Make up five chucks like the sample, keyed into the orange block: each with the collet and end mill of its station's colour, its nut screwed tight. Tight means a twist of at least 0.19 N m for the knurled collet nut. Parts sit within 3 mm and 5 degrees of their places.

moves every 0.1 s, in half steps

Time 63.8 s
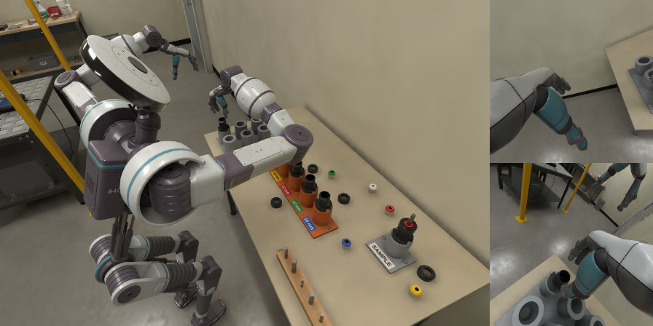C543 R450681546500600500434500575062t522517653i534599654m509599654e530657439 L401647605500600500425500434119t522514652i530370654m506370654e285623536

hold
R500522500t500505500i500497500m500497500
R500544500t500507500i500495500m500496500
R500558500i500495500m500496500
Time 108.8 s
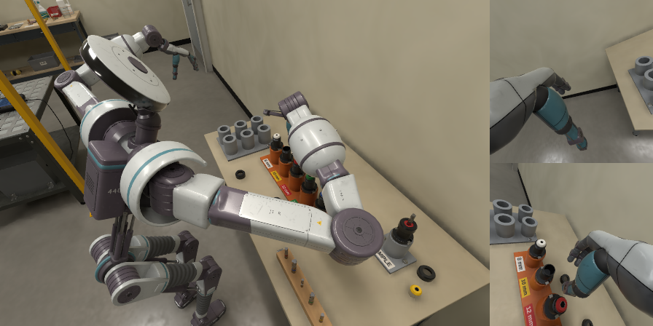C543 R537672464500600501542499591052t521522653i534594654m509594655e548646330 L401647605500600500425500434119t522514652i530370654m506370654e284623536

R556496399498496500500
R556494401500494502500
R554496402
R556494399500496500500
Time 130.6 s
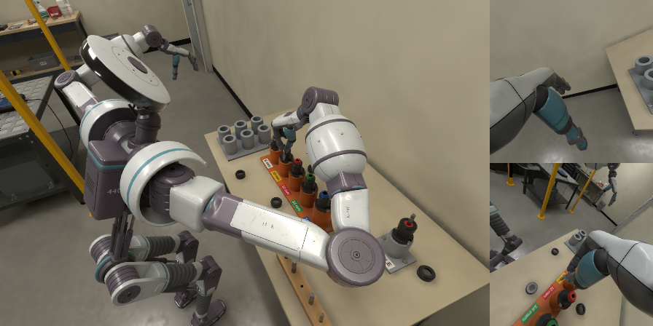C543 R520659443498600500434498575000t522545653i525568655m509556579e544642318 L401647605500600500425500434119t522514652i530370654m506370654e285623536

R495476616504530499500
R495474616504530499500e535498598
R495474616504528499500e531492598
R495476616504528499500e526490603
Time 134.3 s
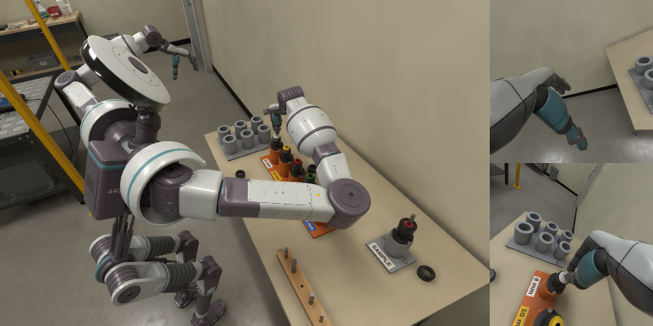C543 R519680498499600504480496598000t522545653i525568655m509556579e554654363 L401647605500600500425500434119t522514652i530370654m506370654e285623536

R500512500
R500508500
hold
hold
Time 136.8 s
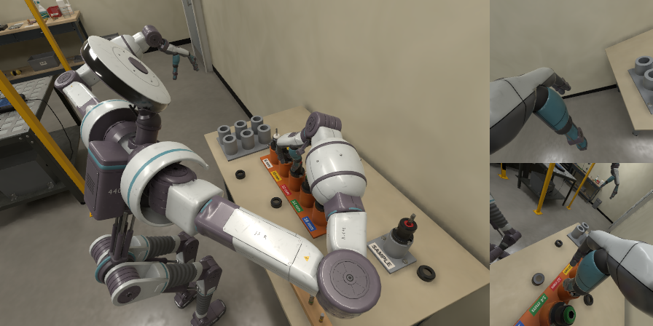C543 R524676430499600503434497575020t521530653i522587655m509554593e534640301 L401647605500600500425500434119t522514652i530370654m506370654e285623536

R507518387496476501500
R510518389496478501500
R510518389496478501500
R510518389498476500500
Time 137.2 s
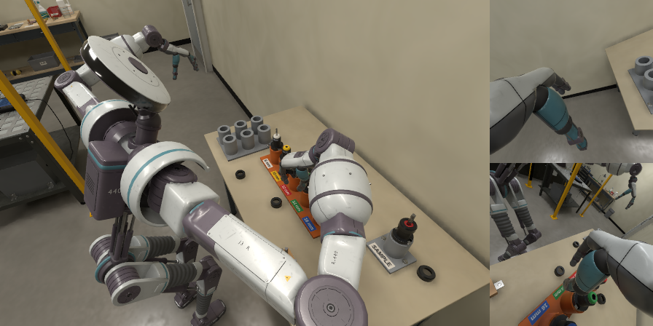C543 R526679407499600503423498564020t521530653i522587655m509554593e521630285 L401647605500600500425500434119t522514652i530370654m506370654e285623536

R509518387498476500500
R509518387496478501500e436458448
R507518387496478501500
R510518389496476499500
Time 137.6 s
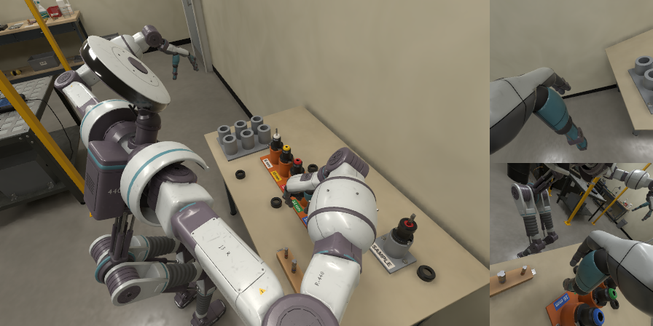C543 R527683384499600503414498550020t521530653i522587655m509554593e507621273 L401647605500600500425500434119t522514652i530370654m506370654e285623536

R509518387496476499500
R509518387496476501500
R507516387498478500500e445472473
R508516389498478498500
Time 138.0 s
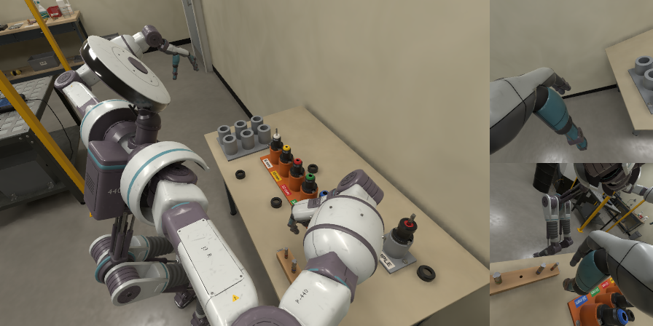C543 R529686360499600502406498535020t521530653i522587655m509554593e494613266 L401647605500600500425500434119t522514652i530370654m506370654e285623536

R509518387496476499500
R509518387496476501500
R510520389496476501500
R508522389496476499500
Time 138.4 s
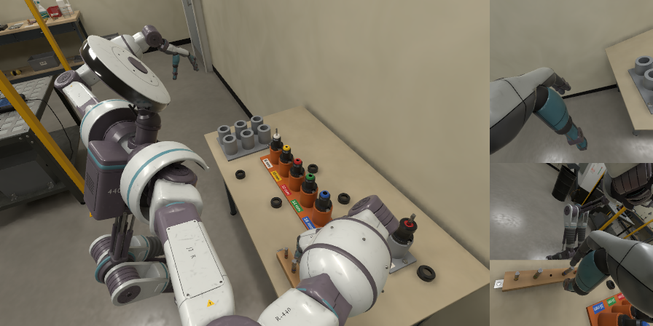C543 R531690337499600502402499519020t521530653i522587655m509554593e484607262 L401647605500600500425500434119t522514652i530370654m506370654e285623536

R508526389498476498500
R508532393498476498500e466486490
R507540412496478499500
R505544436496482499500
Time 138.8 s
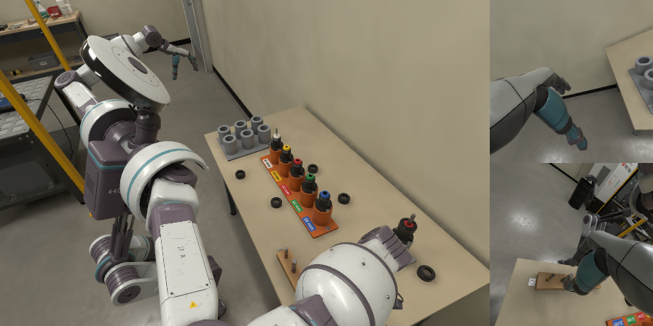C543 R533697316500600502400500503020t521530653i522587655m509554593e477603260 L401647605500600500425500434119t522514652i530370654m506370654e285623536

R502534465
R502518488498496498500
R500506498
R498502500498498500500
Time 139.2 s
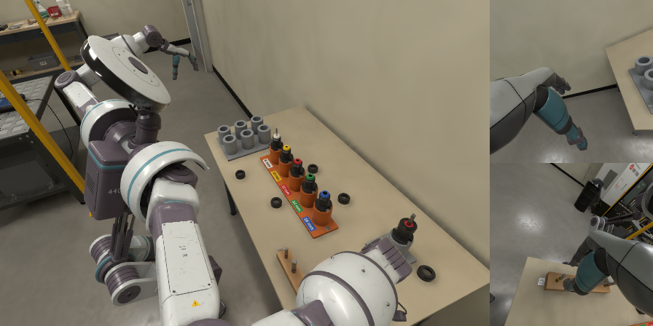C543 R533701312501600501400501498020t521530653i522587655m509554593e477603260 L401647605500600500425500434119t522514652i530370654m506370654e285623536

hold
hold
R502522498t500502500i500497500
R502544498t500505500i501493500
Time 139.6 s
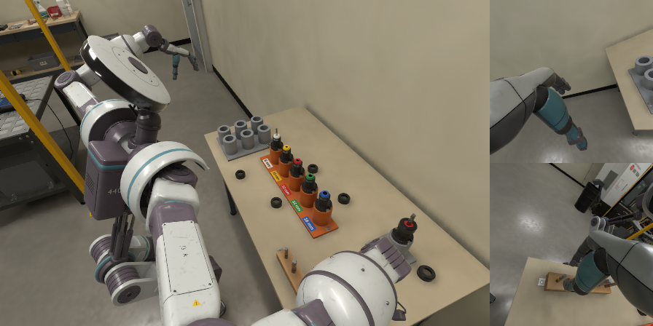C543 R533703312500600501400500498019t521530653i522586655m509554593e478603260 L401647605500600500425500434119t522514652i530370654m506370654e285623536

R502554498t500505500
R502548498t500505500i501495500
R500530500t500502499i500497499
R500512500t500505499i501493499m500500498
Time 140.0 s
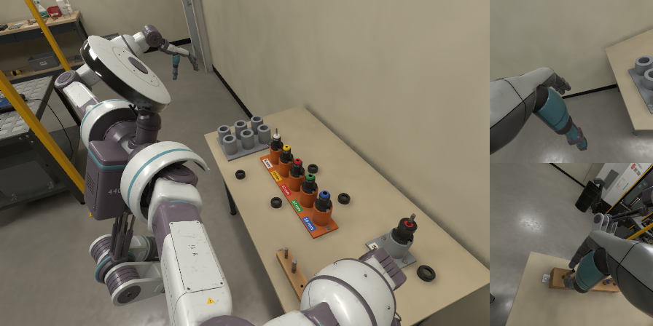C543 R533713311500600501400500498010t522536653i523579655m509554593e482605261 L401647605500600500425500434119t522514652i530370654m506370654e285623536

R500502500t500501500i499500500m500501500
Rt500501500i500498500
Ri500503500m500500501
Ri500502500
Ri500499500
Rt500503500i500496500
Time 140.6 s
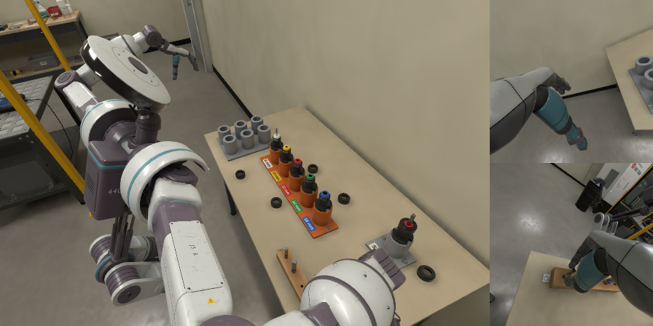C543 R533713311500600501400500498008t522538653i524578655m509554593e482605261 L401647605500600500425500434119t522514652i530370654m506370654e285623536

hold
Ri501496500
Rt499503500i500496500
Ri500496500
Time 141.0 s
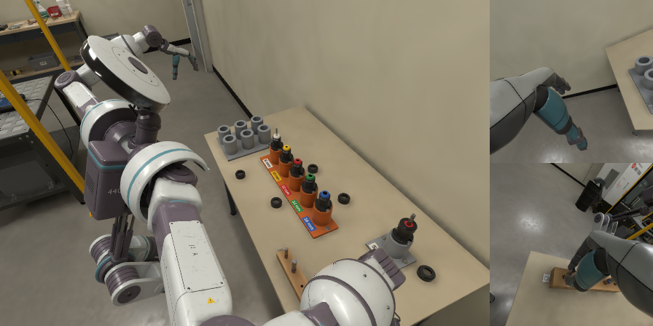C543 R533713311500600501400500498002t522541653i524572655m509554593e482605261 L401647605500600500425500434119t522514652i530370654m506370654e285623536

Rt500503500i501496500
Rt500503500i500496500
Rt500501500i500498499
Rt501504499i501495498m500500497
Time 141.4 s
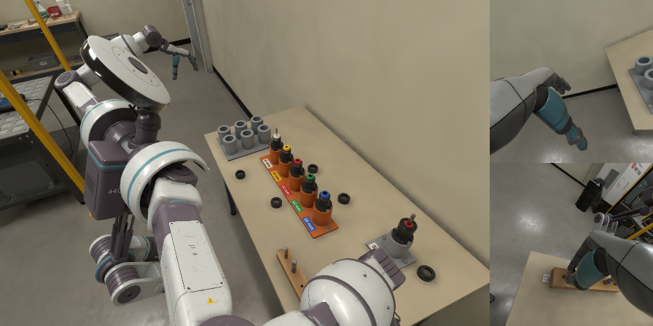C543 R533713311500600501400500498000t521543653i524570655m509554593e482605261 L401647605500600500425500434119t522514652i530370654m506370654e285623536

Rt501508498i501492497m500499496
Rt501509497m500499496
Rt501509497i502491497m500500496
Rm500500496
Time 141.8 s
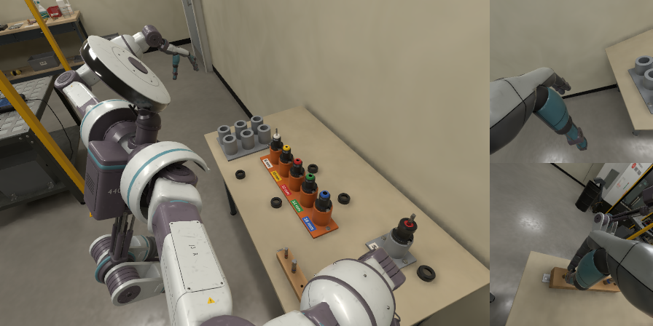C543 R533713311500600501400500498000t521544653i525569655m509554588e482605261 L401647605500600500425500434119t522514652i530370654m506370654e285623536

R500496500m500500496
R500480500i501491497m500500496e491504495
R500462500
R500450500m500500496
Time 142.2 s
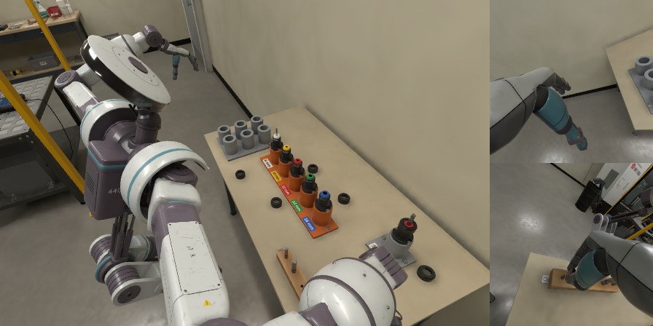C543 R533710311500600501400500498000t521544652i525569655m509554583e480605260 L401647605500600500425500434119t522514652i530370654m506370654e285623536

R498442502500504500500
R498426512500510500500
R498412527500516500500m500501498
R499410545500522502500e489496498
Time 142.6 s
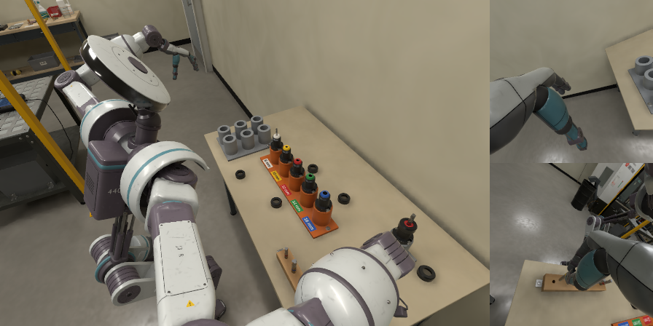C543 R533694314501600500400501504000t521544652i525569655m509554580e475602260 L401647605500600500425500434119t522514652i530370654m506370654e285623536

R498416563500526502500e500504500
R498430582500526502500
R498444594500526502500
R497456602502526502500
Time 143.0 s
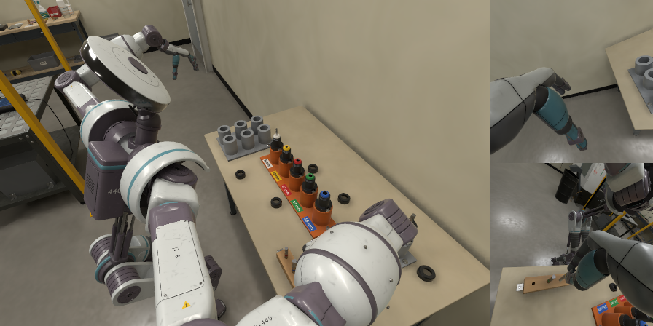C543 R532678329500600499403500523000t521544652i525569655m509555579e477603260 L401647605500600500425500433119t522514652i530370654m506370654e285623536

R498466606502524502500
R496474608502524502500
R496478610504524501500
R496478610504524501500
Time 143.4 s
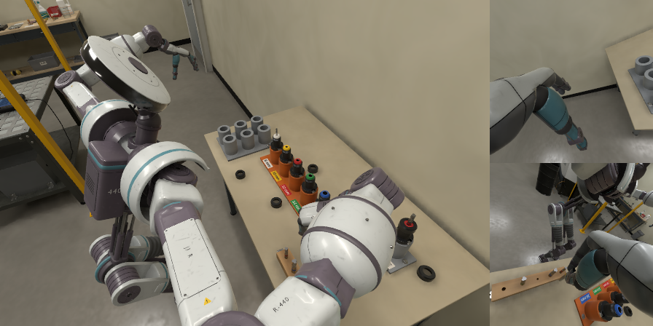C543 R532672352500600499408500539000t521544652i525569655m509555579e487606264 L401647605500600500425500434119t522514652i530370654m506370654e285623536

R496478610504524501500
R497478612504524501500
R497478612502524502500
R496478610502524500500
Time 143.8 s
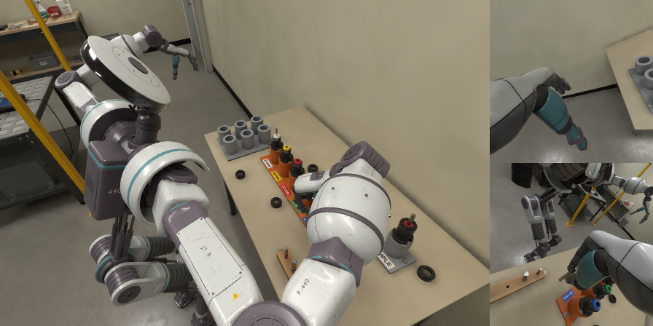C543 R531667374499600500416499554000t521544652i525569655m509555579e500613269 L401647605500600500425500434119t522514652i530370654m506370654e285623536

R496478610504524499500
R496478610504524501500
R496478610504524501500
R497478612504524499500
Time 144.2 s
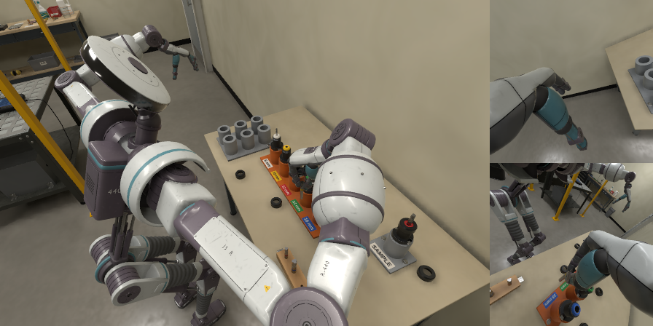C543 R530662397499600500426499568000t521544652i525569655m509555579e515624279 L401647605500600500425500433119t522514652i530370654m506370654e285623536

R495478612504524499500
R495478612504524501500e572556577
R494478610502524500500e569548582
R496476610502524500500
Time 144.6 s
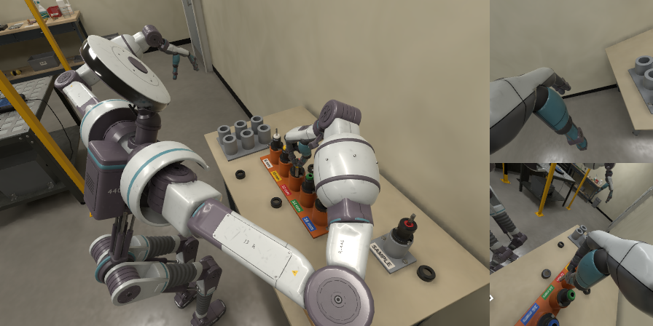C543 R529657419499600501439498579000t521544652i525569655m509555579e531636296 L401647605500600500425500433119t522514652i530370654m506370654e285623536

R495478612504524499500
R497476612504524499500
R495478612504524499500
R495478612504526499500
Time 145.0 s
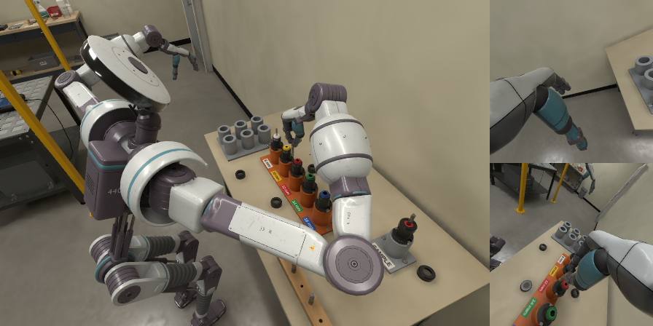C543 R529652442499600502453498588000t521544652i525569655m509555579e543644317 L401647605500600500425500433119t522514652i530370654m506370654e285623536

R495480612502526500500
R495484612502526500500e536502605
R494492610504526499500e528500597
R496508594504524497500e519504578
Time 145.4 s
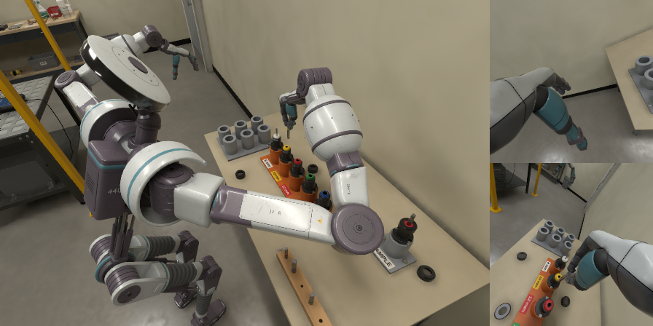C543 R528649465498600502470497595000t521544652i525569655m509555579e551645339 L401647605500600500425500433119t522514652i530370654m506370654e285623536

R496522572504520497500e511510553
R498522539504512499500
R500512514504506499500
R500506500
